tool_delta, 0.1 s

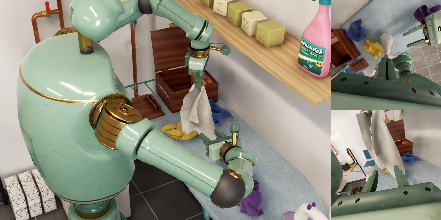R 141 996 1258, -39 17 90, 92 1 40, 44. L 104 849 1349, 2 100 7, -26 8 -96, 2. Base. Camera 2016, -1 58 82, 100 1 0

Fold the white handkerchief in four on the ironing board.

R500500500 L500500500500500500501 B500500500
